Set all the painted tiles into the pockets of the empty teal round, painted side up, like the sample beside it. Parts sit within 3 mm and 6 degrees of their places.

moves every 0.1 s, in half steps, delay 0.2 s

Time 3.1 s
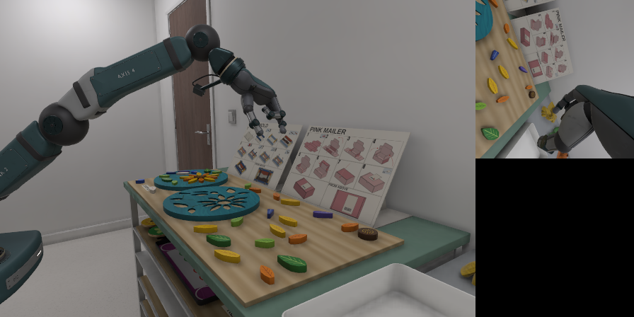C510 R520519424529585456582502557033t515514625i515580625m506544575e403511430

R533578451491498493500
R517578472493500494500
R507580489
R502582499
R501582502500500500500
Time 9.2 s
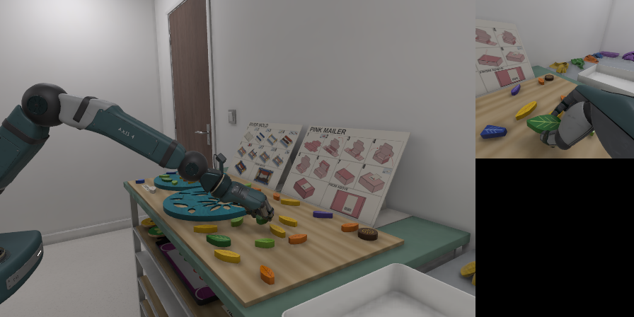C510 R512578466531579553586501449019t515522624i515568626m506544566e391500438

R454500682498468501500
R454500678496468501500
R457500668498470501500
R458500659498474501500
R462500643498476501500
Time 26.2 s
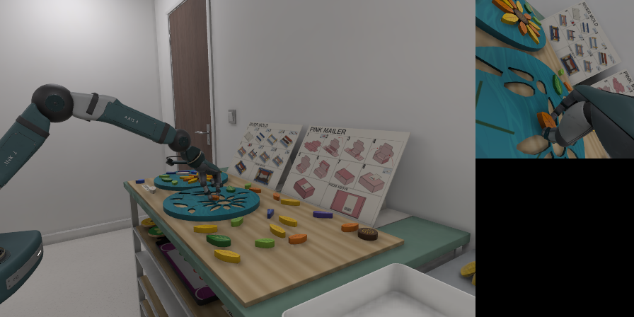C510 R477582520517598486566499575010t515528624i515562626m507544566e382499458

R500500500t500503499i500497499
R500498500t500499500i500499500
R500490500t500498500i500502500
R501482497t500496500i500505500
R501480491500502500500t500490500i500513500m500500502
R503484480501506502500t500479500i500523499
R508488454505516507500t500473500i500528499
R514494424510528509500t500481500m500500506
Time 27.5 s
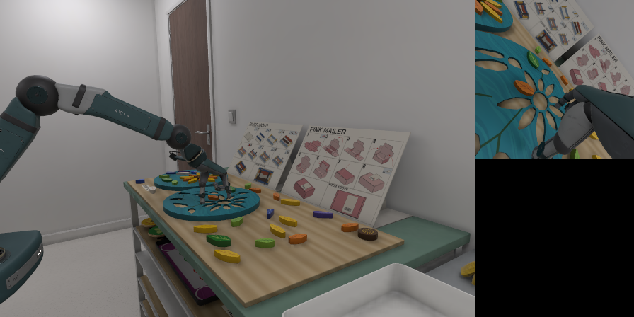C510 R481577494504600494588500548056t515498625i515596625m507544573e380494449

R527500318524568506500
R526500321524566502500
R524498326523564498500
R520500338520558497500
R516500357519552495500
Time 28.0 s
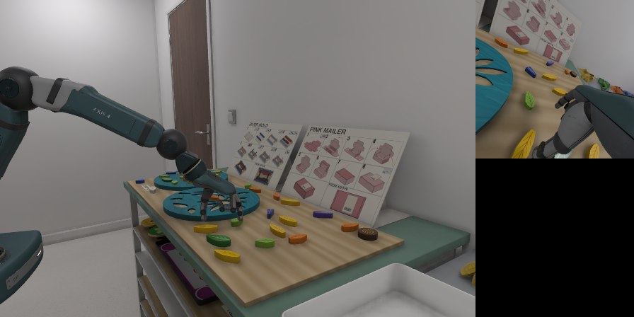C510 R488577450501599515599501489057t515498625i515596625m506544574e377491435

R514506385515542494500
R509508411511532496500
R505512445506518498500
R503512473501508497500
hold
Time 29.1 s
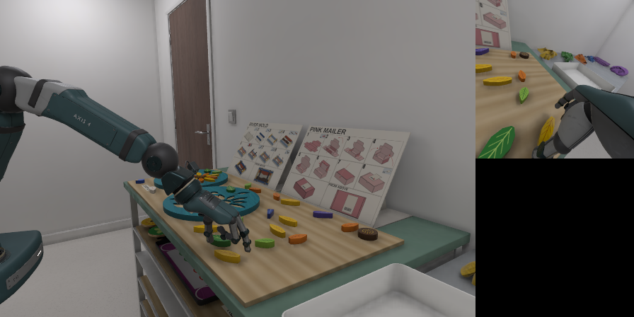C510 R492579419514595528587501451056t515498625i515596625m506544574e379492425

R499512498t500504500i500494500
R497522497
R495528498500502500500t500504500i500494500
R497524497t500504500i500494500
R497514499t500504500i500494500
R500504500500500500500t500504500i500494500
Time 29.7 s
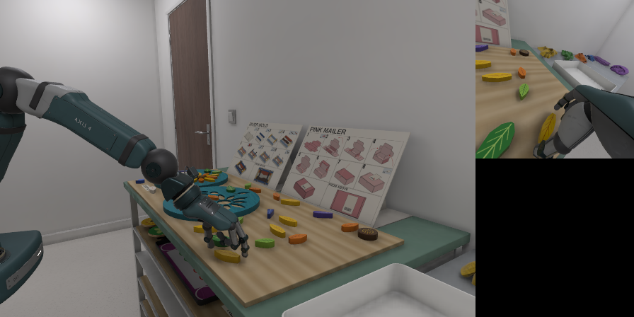C510 R492584419514595528587502450049t515502625i515589625m506544574e380493425

R500500500t500504500i500494500
Rt500499500i500499500
Rt500504500i500496500m500500499
Rt500505500i500495500m501500497
Rt500506500
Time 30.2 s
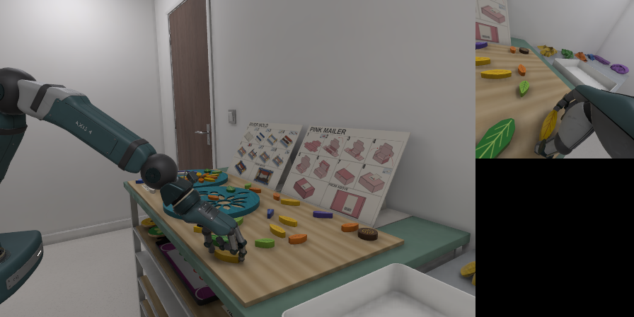C510 R492585419514595528587502450044t515505625i515584625m506544574e381493425

Rt500506500i500494500m500500497
R500498500502502499500m500500497
R498500501507510495500m500500497
R496502500515520490500m500500497
R494502496523530483500
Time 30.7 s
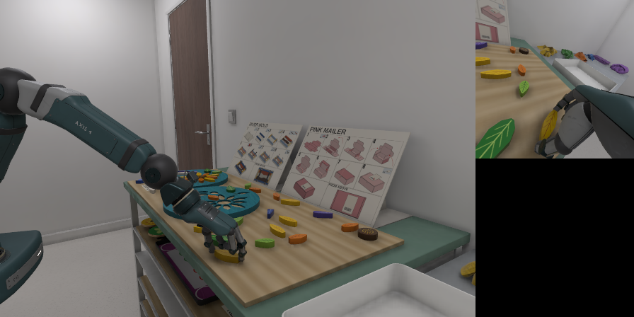C510 R492585419515595528586502450043t515506624i515583625m506544570e381493425

R494504496530534478500
R494504496525528480500
R495500498516518485500
R497486499508508493500
R499472503
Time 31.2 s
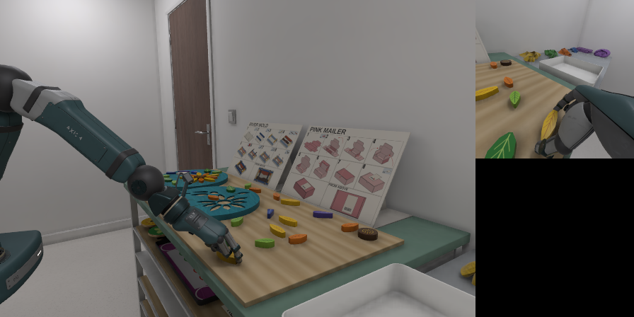C510 R491585418536584540572502431042t515506624i515583625m506544567e378491425

R497466514500498500500
R494468530498494501500
R490478557498488501500
R483490585497482503500
R479496613497476503500
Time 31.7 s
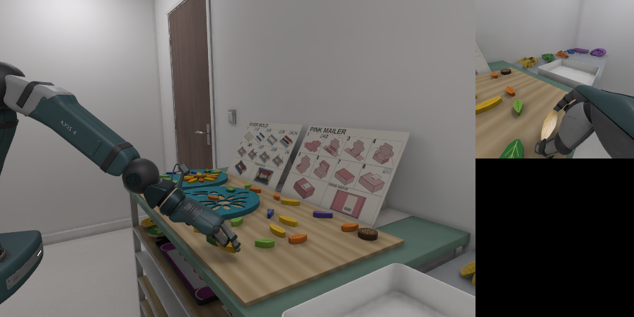C510 R490579421540581542571502429042t515506624i515583625m506544567e373489426

R476500633497470503500
R472500652496466501500
R468500664497464503500
R468500668497464503500
R468498668496464501500
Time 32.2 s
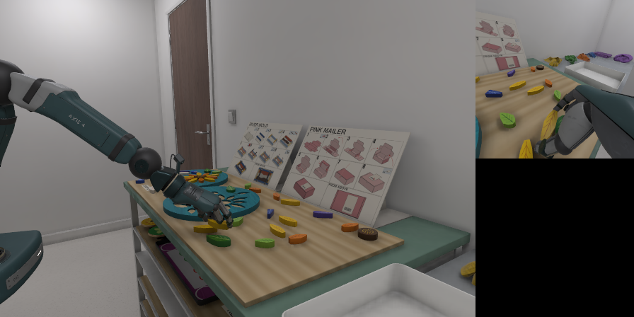C510 R484577451528584547585501448042t515506624i515583625m506544567e369487433

R468500664496464501500
R469500655496468501500
R473500637498472501500
R475500614498478501500
R482498584500484500500
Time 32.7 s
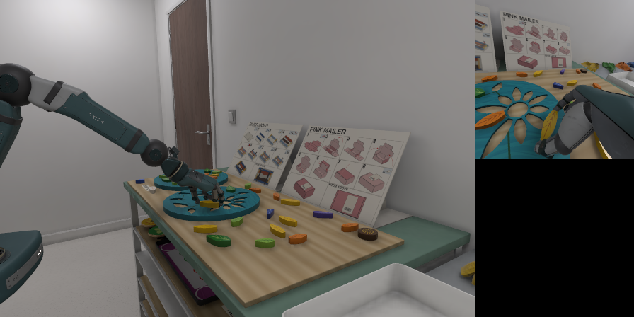C510 R475577493510586550597502477042t515506624i515583625m506544567e370489442

R489500556500490500500
R494500530
R496500512
hold
R498500501500500500500
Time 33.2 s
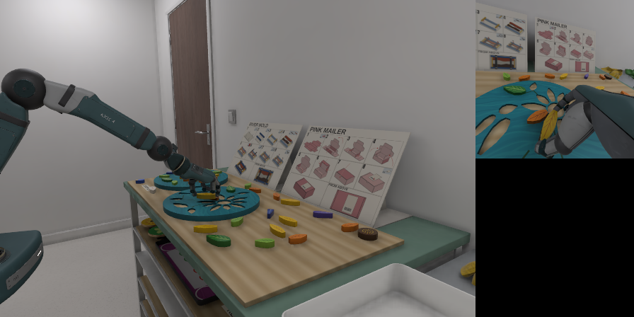C510 R471577512503587550599502490042t515506624i515583625m506544567e372491448

hold
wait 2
R499500498502500499500
R499504496503502497500
R499508496
R500512500t499505500i501494500m500500499
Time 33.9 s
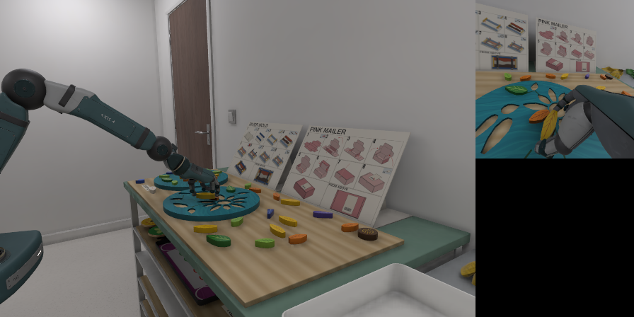C510 R471578512504586550599502490042t515506624i515583625m506544567e372491448

R500516500502500499500
R500516500
R501512497
R502508499500500500500
R500504500
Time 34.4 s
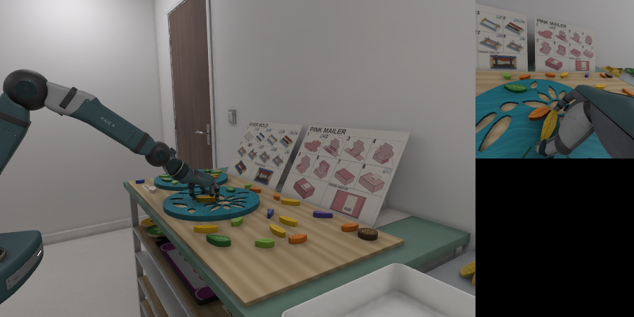C510 R471581512505585552599500489043t514506624i515583625m506544566e373491449

hold
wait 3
Rt500503500i500497500
Rt500501500i500500501
R500498500t500498500i500502500
R500496500t500495500i500504500
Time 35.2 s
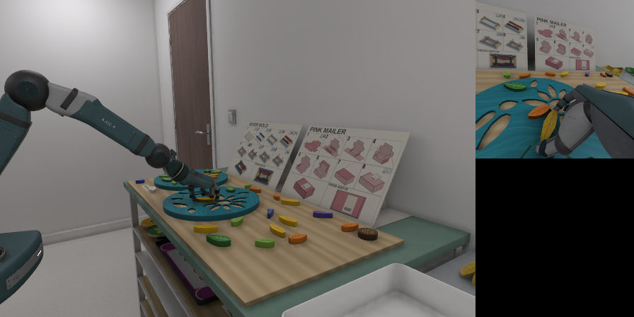C510 R471582512505585552599500489043t514505624i515583626m506544566e373491449

R500492500t500495500i500504499
R501486497t500497500i500506500m500500501
R499472498t500501500m500500504
R500460500i500503500m500500506
R498450501498498501500t501501500m500500506
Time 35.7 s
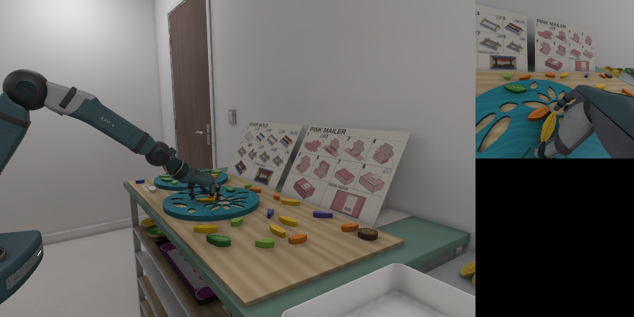C510 R471579512506585552599500489051t514501624i515590626m506544567e373491449

R495446498492494501500
R487448494479482501500m500500502
R479452491467470502500
R470468488461460500500
R467482487463458497500
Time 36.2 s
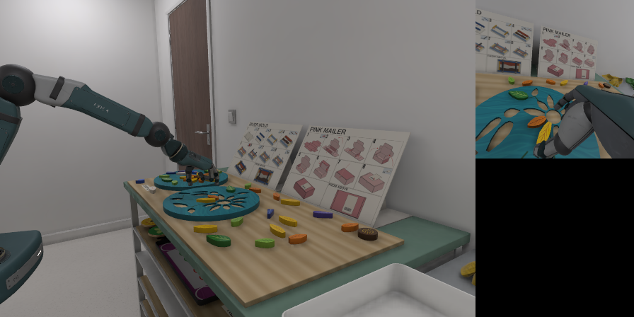C510 R469566510501590543600500498050t515502624i515591625m506544574e368488446

R472494489470464499500
R480498493480474499500
R490500497490486497500
R496500500
hold
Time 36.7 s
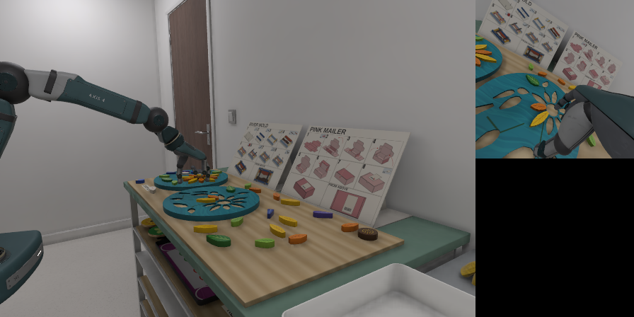C510 R462563506494598516596502528050t515502624i515591625m506544574e365487445

hold
hold
B500500495
B500500480
R501500497 B500500463
B500500452
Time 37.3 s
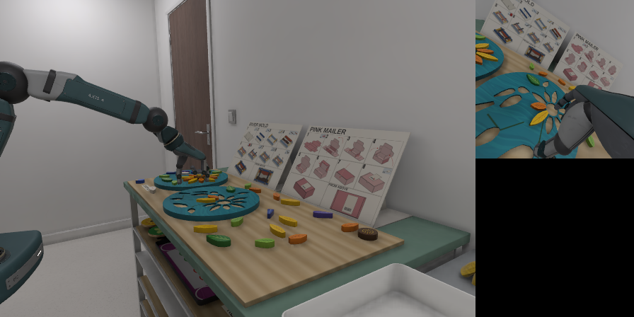C510 R462563505494599516596501528050t515502624i515591625m506544574e364487444

B500500456
B500500470
B502500488
R499500503 B512500499
R501500502 B527500502
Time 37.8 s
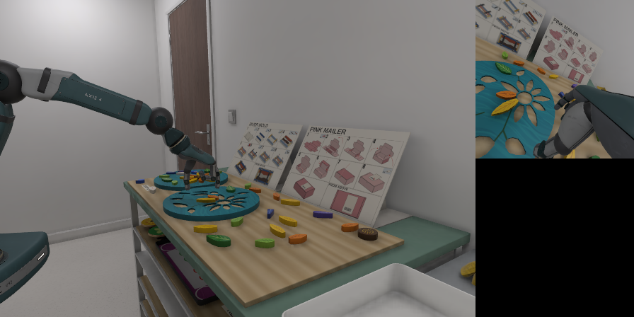C510 R472563485496599516599501514050t515502624i515591625m506544574e366487439

B542500501
R506502498499500503500 B552500500
R502500499 B557500500
B556500500
B549500500
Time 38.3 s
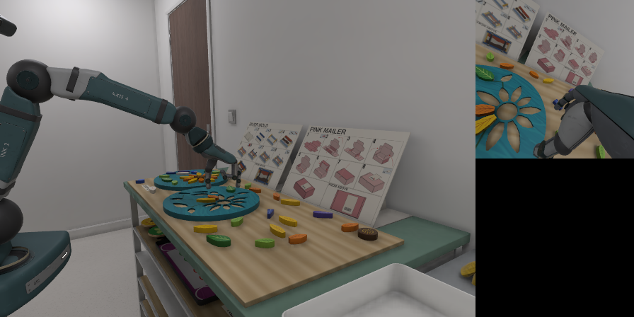C510 R491563487496599516599502515050t515502624i515591625m506544574e382487440

B537500499
B523500499
B508500497
B500500487
B498500476
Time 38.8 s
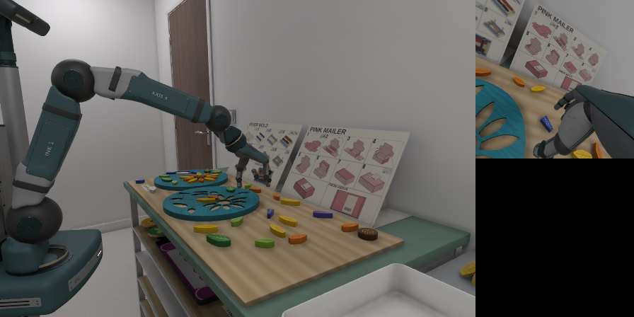C510 R511564488495599516599502515050t515502624i515591625m506544574e406487441

R501500497 B500500473
B500500484
hold
hold
R500500500
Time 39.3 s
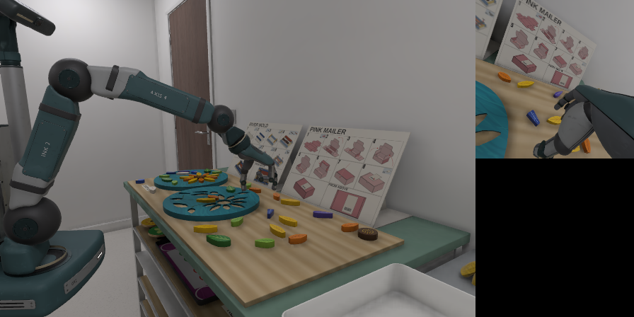C510 R514563478497599516600502508050t515502624i515591625m506544574e406487438

hold
hold
hold
hold
R507500506506508500500t500511500i500489500
R516500513515518501500t500512500i500488500
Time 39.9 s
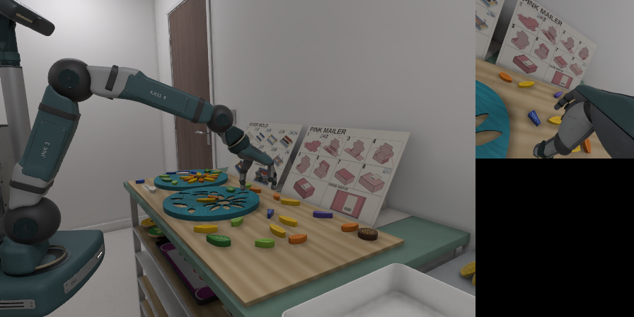C510 R514563478497599516600502508050t515502624i515591625m506544574e406487438

R527502520525528499500t500512500i500489500
R533506524533536498500t500510500i500488500
R531516525536536495500t500509500i500495500
R525526521534530494500t500507500i500495500
R515538511522520496500t500500499i500496500
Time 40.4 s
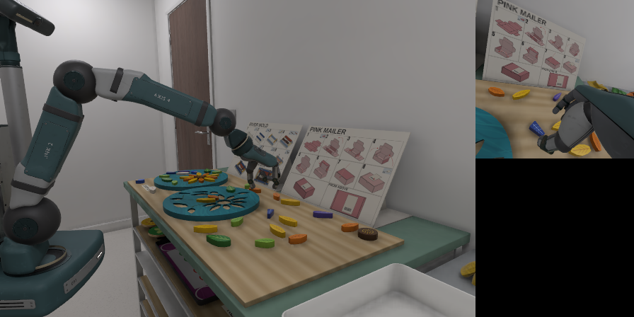C510 R519564483502594533599502489030t515515624i515577626m506544574e409488439

R507548506510508498500t500502499i500492499m500500497
R503550501504502499500t500501500i500498500m500500501
R500548500t500506500i500496499m500500499
R499536498t500499500i500501500m500500502
R499528498t500500501i500502500
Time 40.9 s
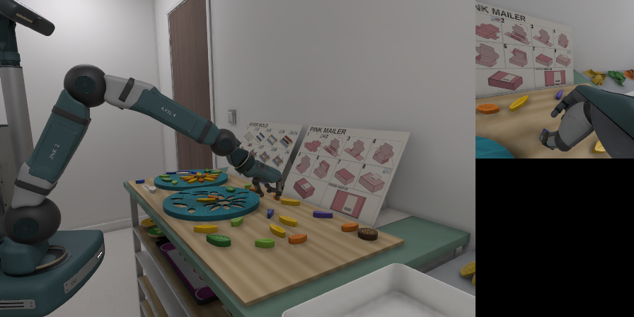C510 R523574487511587548597502474020t515521624i515569625m506544572e413490441

R499514498t500499500
hold
hold
hold
hold
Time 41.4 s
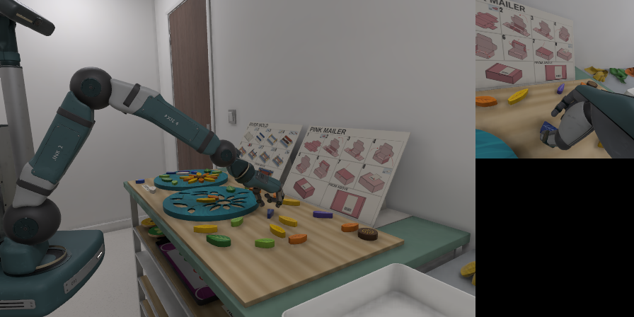C510 R523580487511587548597502474019t515523624i515571625m506544574e416491442

R502510499t500504500i500496500
R501520497
R501524497t500504500i500496500
R499522498t500503500i500496500
R499514498500500500500t500503500i500496500
Rt500503500i500496500
Rt500503500i500496500
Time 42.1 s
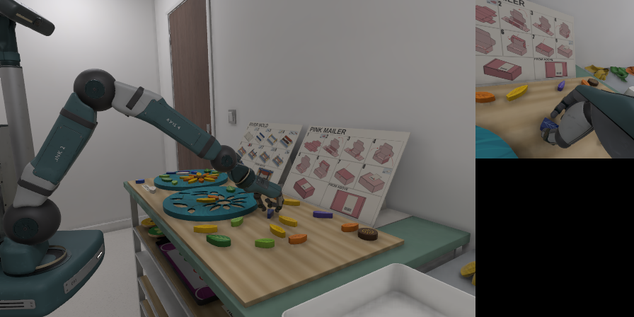C510 R523584487511587547597502474013t515527624i516567625m506544574e418493443

Rt500503500i500496500
Rt499503500i500495500
Rt499498500i500495500
Rt500501500i500498499
R501500502t501504499i501497498m500500497
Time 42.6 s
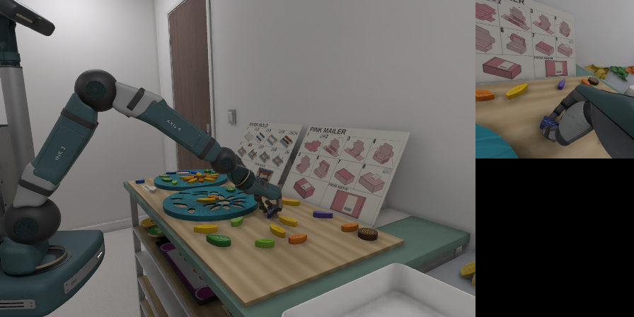C510 R523585486511587547597502474007t515531624i516561626m506544574e418493443

Rt501508499i501497499
R503498503492492501500m500500497
R503498503480482503500t500505499i500495499m500500497
R504498505468466506500m500500497
R503498507456452504500m500500497
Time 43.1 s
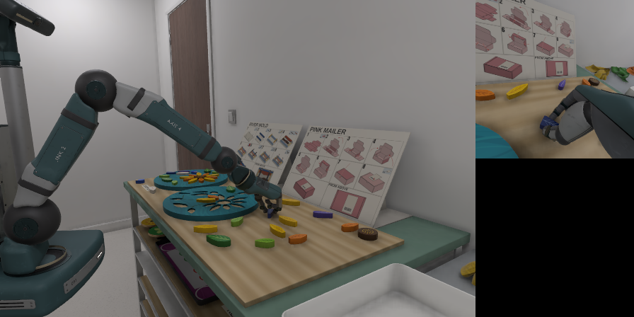C510 R523585487510588546597501476005t516532624i516561626m506544571e418493443

R502498510451440499500m500500497
R502498510448432494500
R498500511451428489500
R495502510452428482500
R493502509457432476500
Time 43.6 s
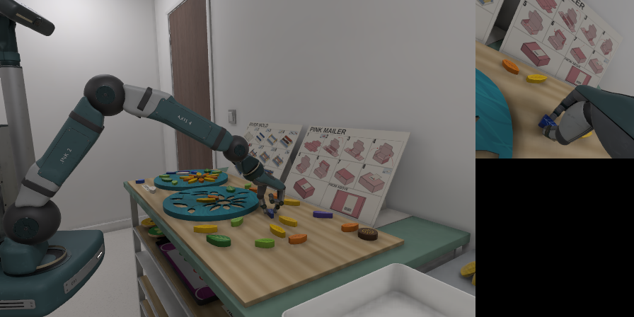C510 R524585487497600509598501522005t515531624i516560625m507544567e422496445

R492502507462438474500
R493502505469450475500
R494502502477464479500
R496498501486478486500
R498490501
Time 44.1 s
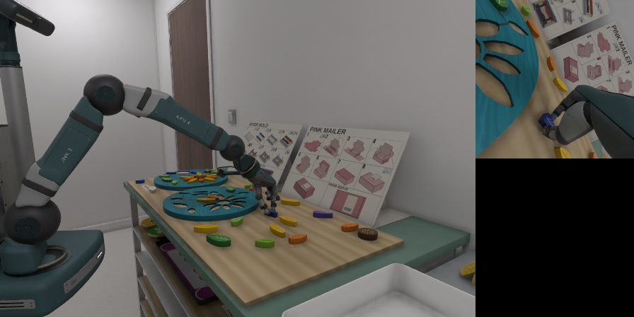C510 R523585488525594475567501574005t515532624i516560625m507544567e420495447

R498474501
R494462502500500500500
R480458514500498500500
R459464528501494502500
R432478547501490502500
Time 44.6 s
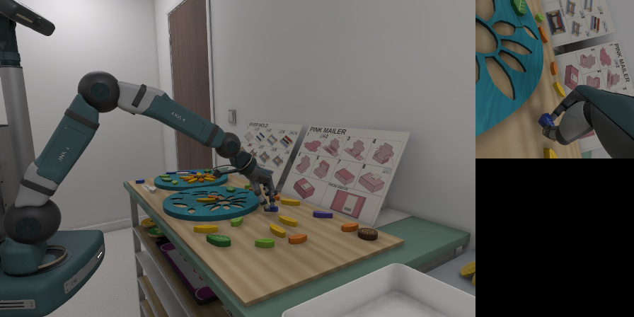C510 R523580488531591474562502578005t515532624i516560625m507544567e417493446

R409492560503486503500
R390498576504482505500
R376498585502478506500
R366500593502474506500t501505499
R360500598502474506500
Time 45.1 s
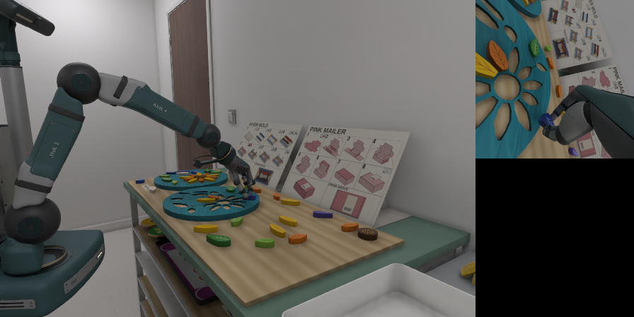C510 R500575503532592479551501586005t515532624i516560625m507544567e402487445

R358500601502472506500
R362500597502472506500
R371500589502474506500
R385500580502476506500
R405506566501480504500
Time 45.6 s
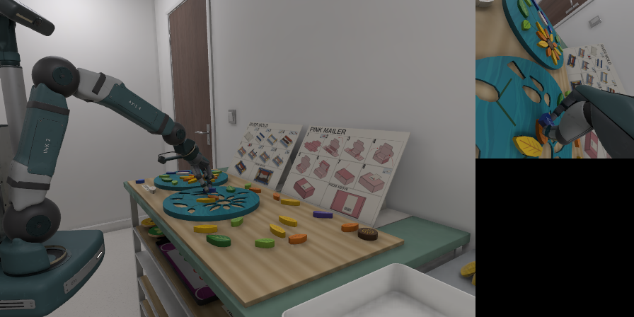C510 R468575525533594488531502595005t516532624i516560625m507544567e392484445

R426512552501484504500
R454514532
R479514517501496502500
R490510508
hold
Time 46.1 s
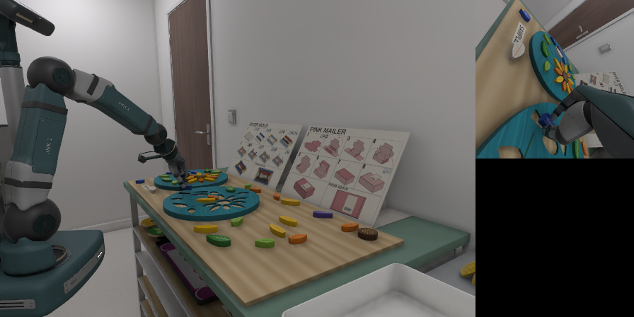C510 R447577540531595494515501599005t516532624i516560625m507544567e389484448

hold
hold
hold
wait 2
R498500501499496498500
R498502501500492494500
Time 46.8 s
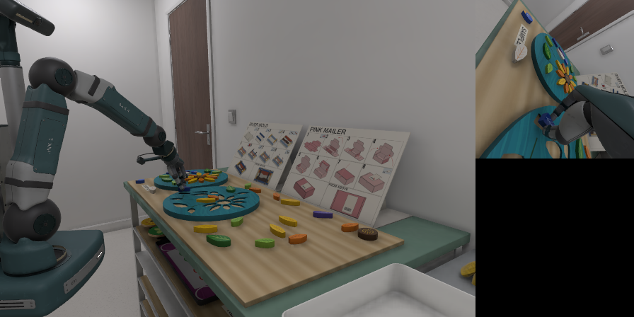C510 R446578541531595494514501599005t516532624i516560625m507544567e389484448

R496504500500492494500
R496508500500492494500
R498512501
R500514500
R500510500
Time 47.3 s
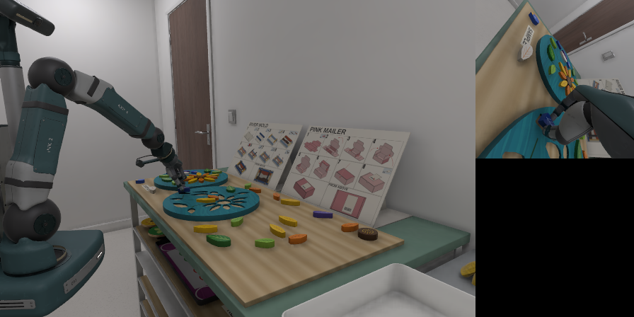C510 R446579541536593496508501600005t516532624i516560625m507544567e389484448

R500506500
R500504500
hold
hold
hold
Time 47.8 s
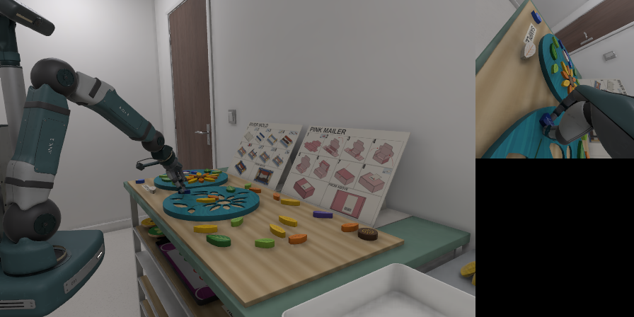C510 R446581541536593496508501600005t516532624i516560625m507544567e389485449

hold
R500498500t500503499i500498499
R500496500t500499500i500499500
R500490500t500498500i500502500
R500484500t500496500i500504500
R501478497501502502500t500490500i500512500m500500502
R505476492501506504500t500489500i500513500m500499503
R521478475502518510500t500492500m500498504
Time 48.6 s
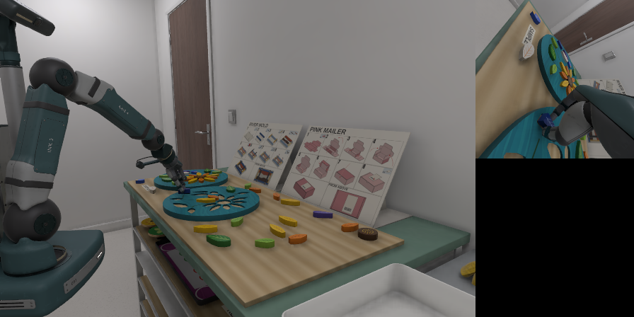C510 R446579541536593496508501600008t515529624i516561625m507544567e389484449

R538484454503534518500m500500505
R557492431508554527500t500499500
R573496410512570532500m500501503
R585500391519584533500
R594500375525594533500
